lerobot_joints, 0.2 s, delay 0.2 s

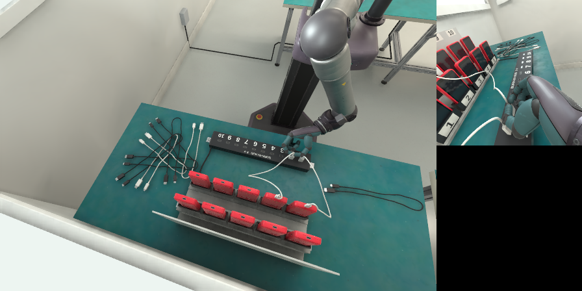R joints 13 74 33 119 -129 93 -126, 500 -22 55, 82 -8 -57, -9 -100 0, 0, tips 19 37 105, 19 56 107, 6 44 75, -10 40 66, -21 39 60. Torso joints 746. Base. Camera 855 -161 754, -42 -18 -89, -29 96 -6
{"j1.pos": 12.6, "j2.pos": 74.2, "j3.pos": 32.5, "j4.pos": 119.2, "j5.pos": -129.0, "j6.pos": 93.0, "j7.pos": -125.8, "grip.pos": 0, "thumb_x.pos": 18.5, "thumb_y.pos": 37.5, "thumb_z.pos": 105.4, "index_x.pos": 18.7, "index_y.pos": 56.0, "index_z.pos": 106.7, "middle_x.pos": 6.5, "middle_y.pos": 43.7, "middle_z.pos": 74.6, "ring_x.pos": -9.7, "ring_y.pos": 40.4, "ring_z.pos": 65.9, "little_x.pos": -21.3, "little_y.pos": 38.9, "little_z.pos": 59.6, "t1.pos": 745.6, "forward.pos": 0.0, "left.pos": 0.0, "turn_left.pos": 0.0}

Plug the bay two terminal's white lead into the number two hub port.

{"j1.pos": 12.2, "j2.pos": 75.1, "j3.pos": 32.0, "j4.pos": 118.5, "j5.pos": -129.3, "j6.pos": 93.0, "j7.pos": -125.5, "grip.pos": 1, "thumb_x.pos": 15.9, "thumb_y.pos": 35.9, "thumb_z.pos": 107.5, "index_x.pos": 17.8, "index_y.pos": 59.3, "index_z.pos": 109.4, "middle_x.pos": 6.4, "middle_y.pos": 43.7, "middle_z.pos": 74.7, "ring_x.pos": -9.7, "ring_y.pos": 40.4, "ring_z.pos": 65.1, "little_x.pos": -21.4, "little_y.pos": 39.0, "little_z.pos": 59.6, "t1.pos": 745.0, "forward.pos": 0.1, "left.pos": 0.1, "turn_left.pos": 0.0}
